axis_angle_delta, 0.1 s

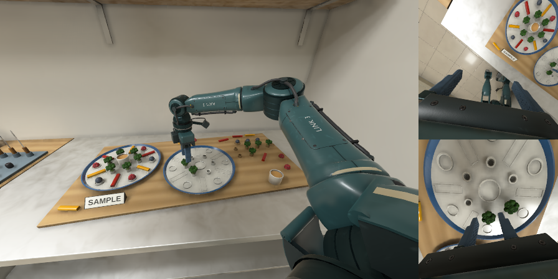R 545 -212 81, -1 0 -100, -99 11 1, 44. L 507 223 368, 0 0 -100, 0 -100 0, 110. Base. Head -32 31. Camera 106 -48 428, 73 -46 -51, -53 -85 0

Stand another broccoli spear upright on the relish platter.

right position: -1.0 -3.6 2.1; rotation: 0.00 0.00 -1.00 4.0
left position: 0.0 0.0 0.0
base: 0.0 0.0 0.0
